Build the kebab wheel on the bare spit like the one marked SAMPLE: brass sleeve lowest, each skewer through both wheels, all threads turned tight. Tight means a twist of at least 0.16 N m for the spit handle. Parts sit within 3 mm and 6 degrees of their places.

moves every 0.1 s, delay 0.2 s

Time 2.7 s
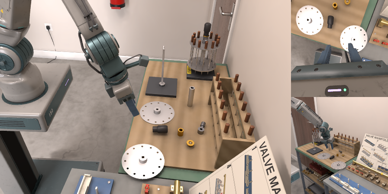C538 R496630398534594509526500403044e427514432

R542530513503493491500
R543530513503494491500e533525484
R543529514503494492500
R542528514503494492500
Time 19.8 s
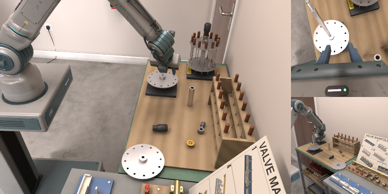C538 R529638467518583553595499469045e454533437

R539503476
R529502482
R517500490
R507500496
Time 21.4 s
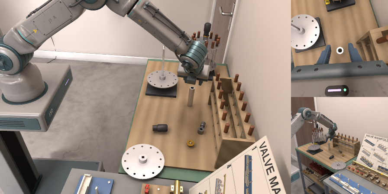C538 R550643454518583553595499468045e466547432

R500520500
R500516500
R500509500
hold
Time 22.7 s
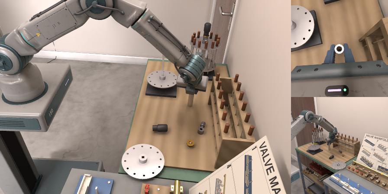C538 R550652454518583553595500469021e469552431

R500456500e487478507
R498449502e483475508
R491447510e479471509
R483451518e475468511
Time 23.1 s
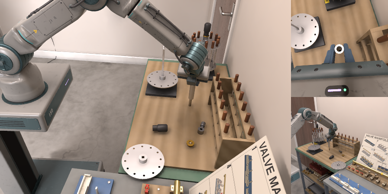C538 R550636454518583553595499468021e463543434

R478456526e472468514
R475461530
R473462531
R472462531
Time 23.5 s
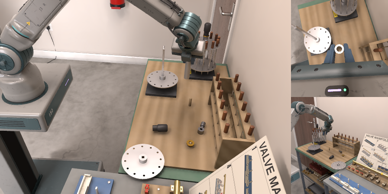C538 R541617464519583553595499468021e451530439

R473462531
R473463531
R473465530
R475470528
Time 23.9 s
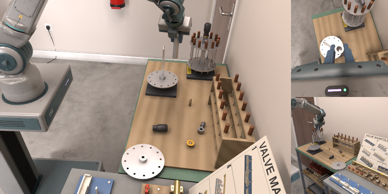C538 R530601478519583553595499468021e437519444

R482489520
R491507511
R498510504
R499504500
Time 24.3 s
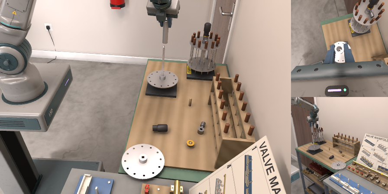C538 R522596487519582553595499468021e430515446

hold
hold
R501503500
R500507500
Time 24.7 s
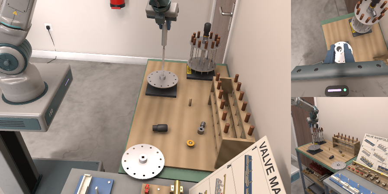C538 R522597487519582553595499468021e430515446

R500510500
R500511500
R500513500
R500517500
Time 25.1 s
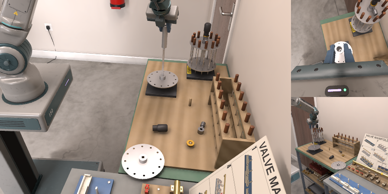C538 R522601487519582553595499468021e431516446

R500527500
R500537500
R500544500e520512503
R500545499
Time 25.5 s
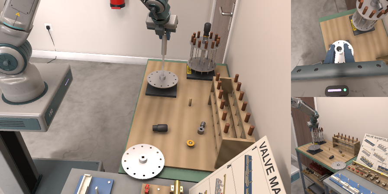C538 R522612487518582554595499468021e436519446

R500543500
R500537500
R500526500
R500516500
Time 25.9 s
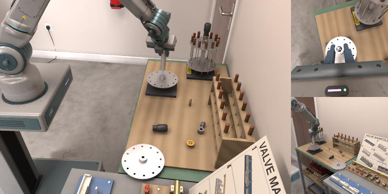C538 R522631487518582554595499469021e445525446

R500507500
hold
hold
R500500500500500500515
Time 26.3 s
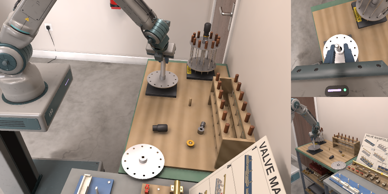C538 R522635487518582553595499469021e447526446

hold
hold
hold
R498494496
R497485490
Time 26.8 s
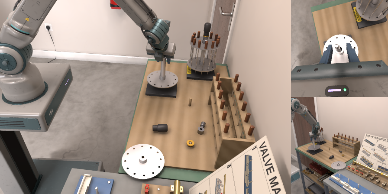C538 R522635487519582553595499469036e447527445

R494474481
R492465474
R491470466500500500514
R490486458
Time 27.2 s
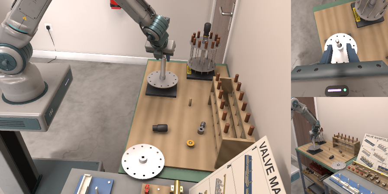C538 R520627481519582553595499469036e440521443

R490503453e495497485
R491514451e502502485
R491520452
R492521452
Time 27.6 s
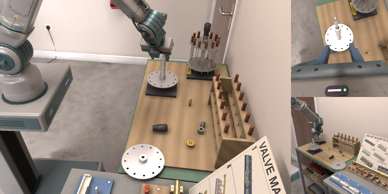C538 R515623463519582553595499468050e437519436

R491521453
R490521453
R491521452
R491520452
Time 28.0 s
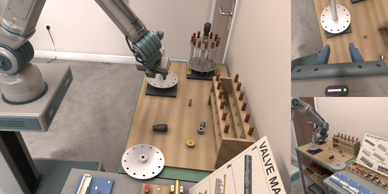C538 R511632443518582554595499469050e441522427

R492520452
R491521453e511514478
R491521453
R491520453
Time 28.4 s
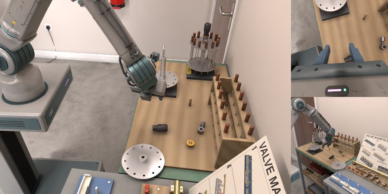C538 R507641422518582554595500469050e445528417

R491520452
R491521452
R491521453
R492520454e507522475
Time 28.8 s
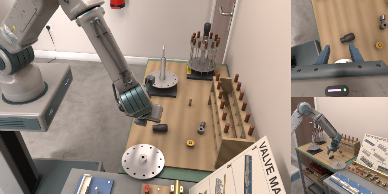C538 R503650402518582554595500469050e448536405

R493517460e506520479
R494513471
R496507482
hold
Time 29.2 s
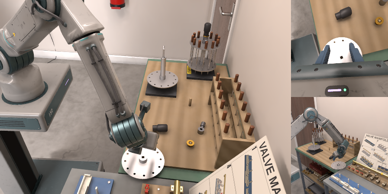C538 R499658384517583554595500469050e450544395

R500501499
hold
hold
R501509500
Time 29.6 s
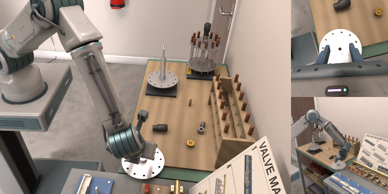C538 R498659381517583554595500469050e450545394

R501518501
R500521500
R500518500
R500511500
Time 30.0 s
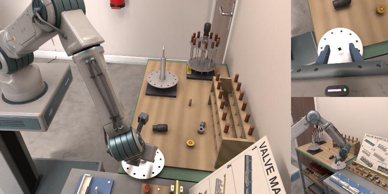C538 R499664381517583554595500469050e452549392

hold
hold
R500499500500500500460
R500500500500500500460
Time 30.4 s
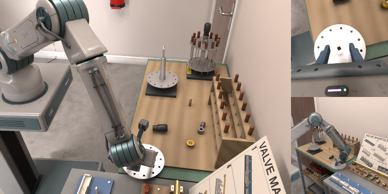C538 R499668381517583554595500469050e453551391

R500500500500500500464
hold
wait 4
R500487500
R500472500
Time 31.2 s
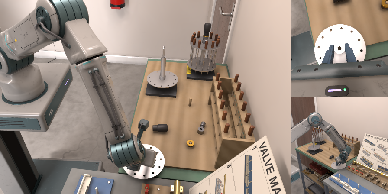C538 R499668381517583554595500469027e453551391

R500455500e488474515
R500446500e485470518
R500442500e483470518
R500443501
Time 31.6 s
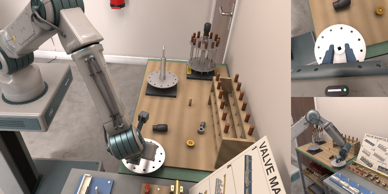C538 R499655381518583553595500469027e448541397

R502445508
R503448516
R505456529500501500500
R508465539500502500500
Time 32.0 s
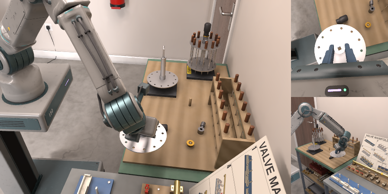C538 R499631383518583553595500468027e440528405

R510476548501503500500
R510484552501503500500
R510490553500502500500
R511491553500502499500
